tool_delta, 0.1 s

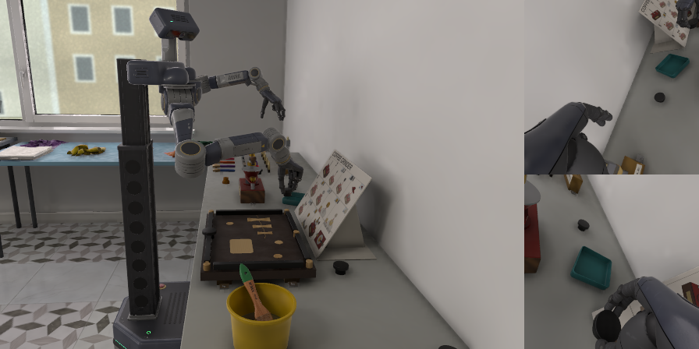R 106 444 1435, 1 100 1, 62 -1 78, 36, tips 15 21 124, 24 72 125, 6 72 125, -10 42 56, -22 42 51. L 53 246 2022, 0 100 0, -82 0 57, 96, tips 15 12 123, 24 -106 124, 6 -107 125, -10 -41 66, -22 -39 60. Base. Camera 555, 1 26 96, 100 -2 0

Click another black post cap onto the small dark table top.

R465453502501500500485t502528492i498486497m500486495r500500500l500500500 L500500500t500500500i500500500r500500500l501500499 B500500500
